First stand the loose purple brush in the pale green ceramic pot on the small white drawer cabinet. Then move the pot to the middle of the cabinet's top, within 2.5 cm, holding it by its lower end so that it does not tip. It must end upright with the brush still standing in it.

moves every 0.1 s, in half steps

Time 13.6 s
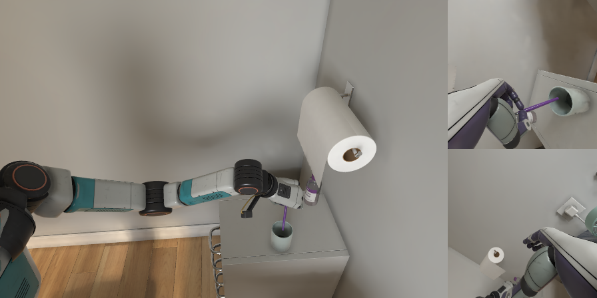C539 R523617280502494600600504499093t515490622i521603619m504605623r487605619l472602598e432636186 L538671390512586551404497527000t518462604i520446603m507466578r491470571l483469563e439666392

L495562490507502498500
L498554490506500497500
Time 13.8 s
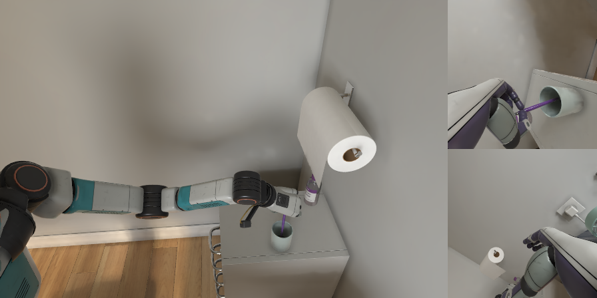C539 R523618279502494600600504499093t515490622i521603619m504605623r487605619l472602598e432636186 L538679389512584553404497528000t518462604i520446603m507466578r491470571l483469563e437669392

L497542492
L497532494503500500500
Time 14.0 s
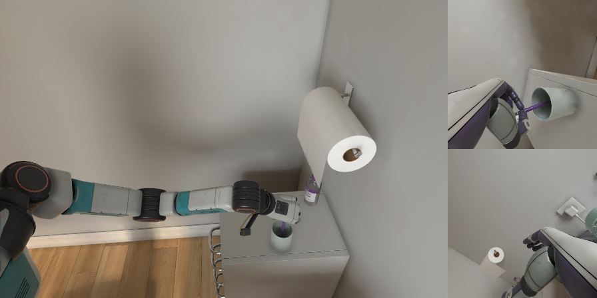C539 R523618279502494600600504499093t515490622i521603619m504605623r487605619l472602598e432636186 L538685388513583554404497527000t518462604i520446603m507466578r491470571l483469563e435671391

L498522496
L497514497
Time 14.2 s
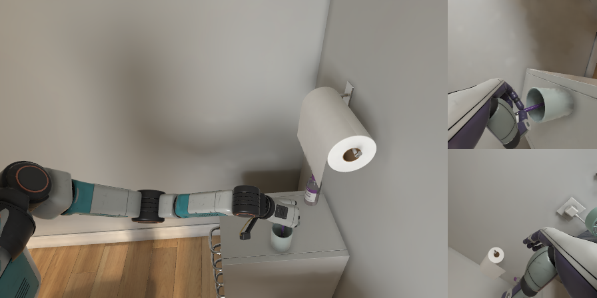C539 R523617279502494600600504499093t515490622i521603619m504605623r487605619l472602598e432636186 L538688387513582555404497527000t518462604i520446603m507466578r491470571l483469563e434672390

L499506499
hold
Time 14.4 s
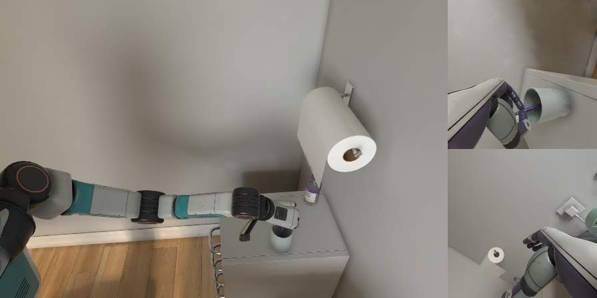C539 R523617279502494600600504499093t515490622i521603619m504605623r487605619l472602598e432636186 L537689387513582555404497527000t518462604i520446603m507466578r491470571l483469563e434672390

hold
hold
Lt500499499i500501500r500500499
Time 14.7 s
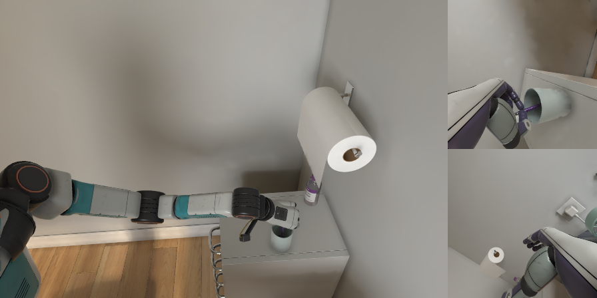C539 R523617279502494600600504499093t515490622i521603619m504605623r487605619l472602598e432636186 L538689387513582555404497527000t518462604i520446603m507466578r491470571l483469563e434672390

Lt501500500i500500501r500500501l501500500
Lt500501500i500499500r500500499l500500499
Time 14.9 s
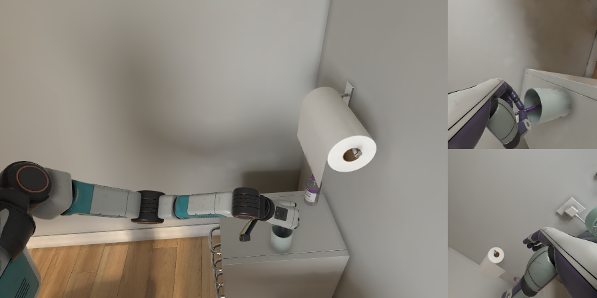C539 R523617279502494600600504499093t515490622i521603619m504605623r487605619l472602598e432636186 L538689387513582555404497527000t518462604i520446604m507466578r492470571l483469563e434672390

Lr500500499l499500500
Lt500503500i500497500m500500502r500500501l500500502
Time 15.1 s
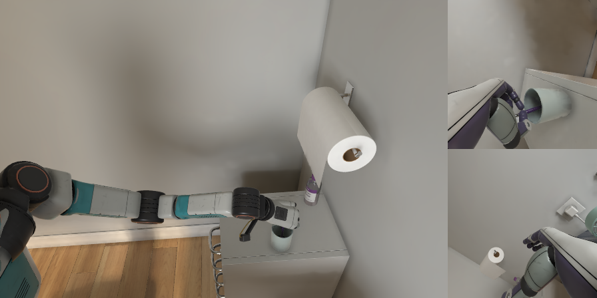C539 R523617279502494600600504499093t515490622i521603619m504605623r487605619l472602598e432636186 L538689387513582555404497527000t518462604i520445603m507466578r492470571l482469562e434672390

Lt500505500i499493501m500499503r500499503l500500504
Lt500508501i499491501m500499503l500499505
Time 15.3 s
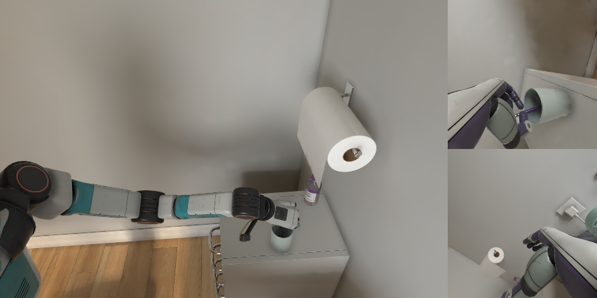C539 R523618279502494600600504499093t515490622i521603619m504605623r487605619l472602598e432636186 L538689387513582555404497527000t518464604i520444603m507466579r492470571l482469563e434672390

Lt500505501i499493501m500498504r500499503l500499506
Lt499502500r500499503l500499504
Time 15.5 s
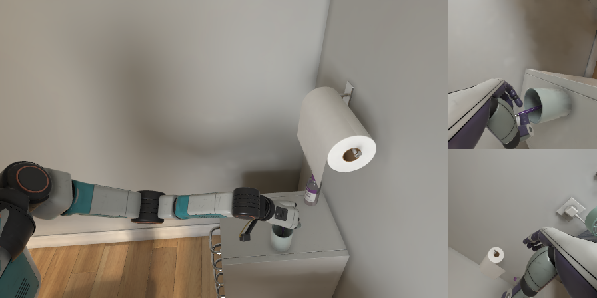C539 R523617279502494600600504499093t515490622i521603619m504605623r487605619l472602598e432636186 L538689387513582555404497527003t518469604i519437604m507465581r492469574l482469567e434672390

Lm500499503l500499503
L497494494499498499500m500499503r500500502l500499502
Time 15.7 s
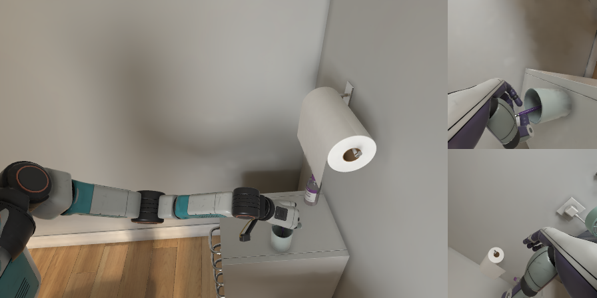C539 R523617279502494600600504499093t515490622i521603619m504605623r487605619l472602598e432636186 L538689387513582555404497527004t517469604i519436605m507464583r492468576l482468569e434672390

L494488486497496497500t500499500
L491484480493490493500t500503500i499497501m500499502
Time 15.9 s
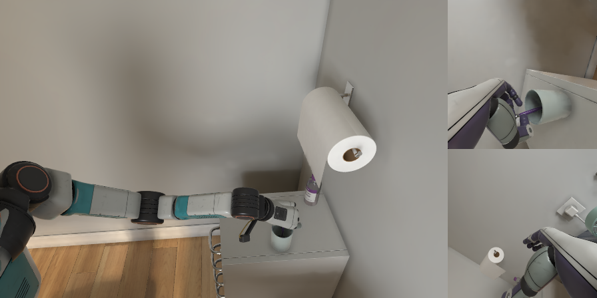C539 R523617279502494600600504499093t515490622i521603619m504605623r487605619l472602598e432636186 L537688386513583555403498526004t517469604i519436605m507464585r492468578l481468570e434672390

L491486483484482488500m500500502l501500501
L490488485480476486500i499497500
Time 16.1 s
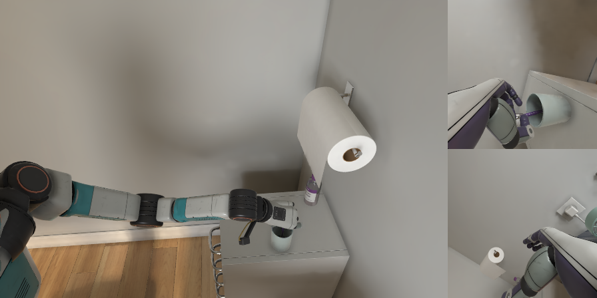C539 R523617279502494600600504499093t515490622i521603619m504605623r487605619l472602598e432636186 L536686383514585550402504519007t517471604i518434605m507464586r492468578l481468570e433674388

L487490488480474486500t500505500i499495500
L487492488478474485500t499507501i499492500
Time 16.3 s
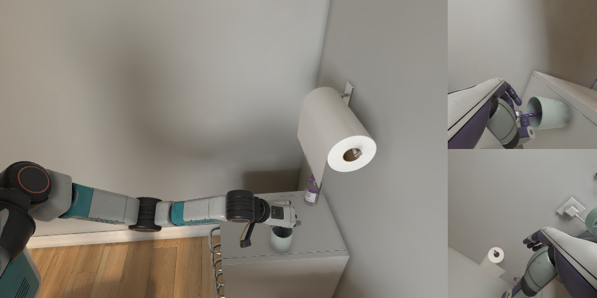C539 R523617279502494600600504499093t515490622i521603619m504605623r487605619l472602598e432636186 L535685382513588545401510509009t517472604i517432605m507464587r492469578l482468571e432676385

L488492489480474484500t499510502i499490500
L487492488480476484500t498511504i498489503
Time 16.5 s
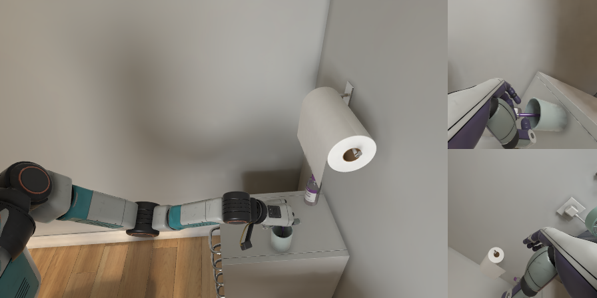C539 R523617280502494600600504499093t515490622i521603619m504605623r487605619l472602598e432636186 L534685380515591539401517498018t517478605i517426606m507464587r492469578l482468571e431678383

L486494489480476486500t498511507i498489508
L484496491480474486500t499512512i499489513
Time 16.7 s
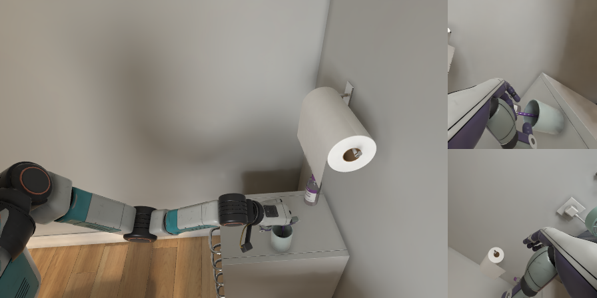C539 R523617279502494600600504499093t515490622i521603619m504605623r487605619l472602598e432636186 L532684379517593533403522487028t516485608i515419609m507464587r492469578l482468571e429680380

L483498492480474486500t500510513i500489513
L484498493480476484500t500510510i500490508
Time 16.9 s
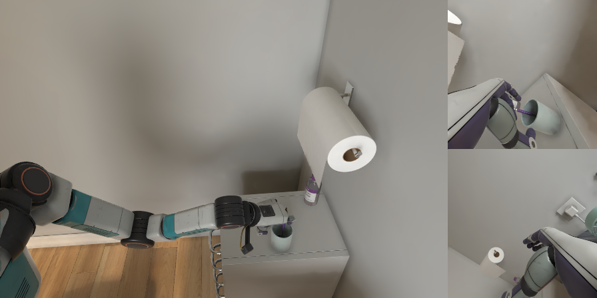C539 R523618279502494600600504499093t515490622i521603619m504605623r487605619l472602598e432636186 L530684378519595527407526475039t515492617i515412619m507464587r492469578l482468571e427683377

L484500493480476484500t500511505i500490502
L484500496480474486500t500512502i500491498e484510496
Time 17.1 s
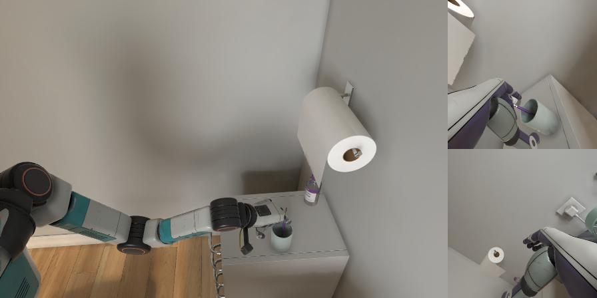C539 R523617280502494600600504499093t515490622i521603619m504605623r487605619l472602598e432636186 L529684377523595521411529465048t515498622i515405621m507464587r492469578l482468571e425685373

L483502495480474486500t501512500i501491497e484508502
L483504498480474486500t500508500e480510498
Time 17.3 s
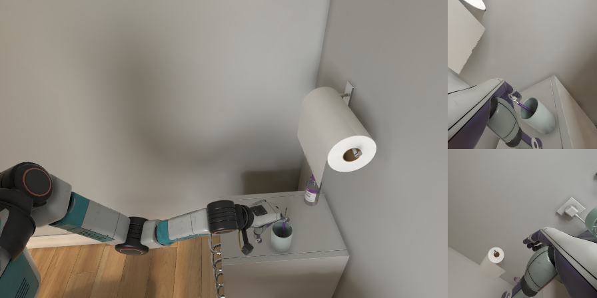C539 R523617280502494600600504499093t515490622i521603619m504605623r487605619l472602598e432636186 L527684376526595516417530453059t516506622i515400620m507464587r492469578l482468571e423686374

L483504498478476485500e480510501
L486504500480476484500e481510496
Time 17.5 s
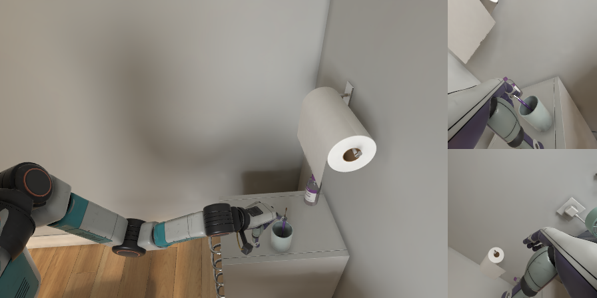C539 R523617279502494600600504499093t515490622i521603619m504605623r487605619l472602598e432636186 L525685376530595510424531443064t515510622i516397619m507464587r492469578l482468571e421687374

L484508502481474485500e482510499
L484508502480474486500e482508502
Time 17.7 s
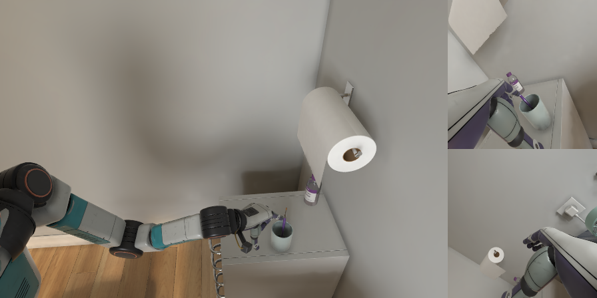C539 R523617279502494600600504499093t515490622i521603619m504605623r487605619l472602598e432636186 L524686376535593506432530433065t515510622i516397619m507464587r492469578l482468571e419688374

L485510505478476485500e481508496
L487512505478476485500e482508502
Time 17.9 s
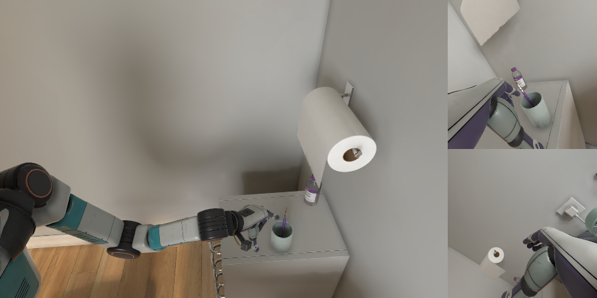C539 R523617280502494600600504499093t515490622i521603619m504605623r487605619l472602598e432636186 L522687376540592502440528425065t515510622i516397619m507464587r492469578l482468571e416689373

L489512506480474486500e484508499
L489514509480474486500e483506498
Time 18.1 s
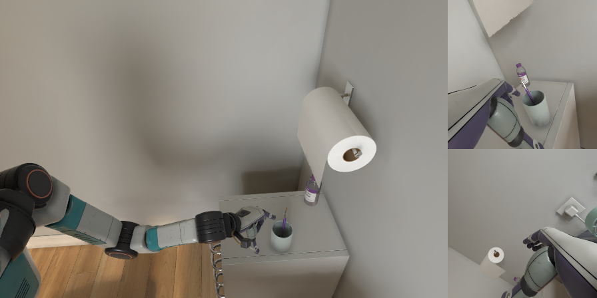C539 R523618280502494600600504499093t515490622i521603619m504605623r487605619l472602598e432636186 L521688377545589499450524417065t515510622i516397619m507464587r492469578l482468571e415690373

L489514509480476484500e483504503
L490516513480476484500e483508498
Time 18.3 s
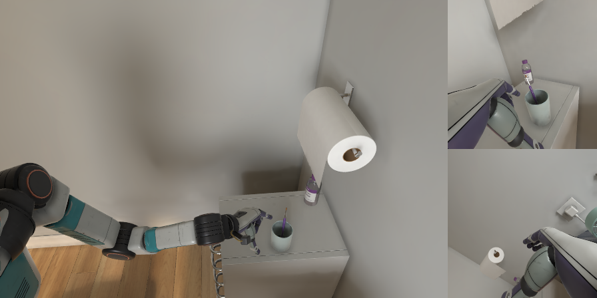C539 R523617279502494600600504499093t515490622i521603619m504605623r487605619l472602598e432636186 L520690378551586497459520411065t515510622i516397619m507464587r492469578l482468571e413690374

L492518514478474485500e487506502
L493518516480474486500e487502505
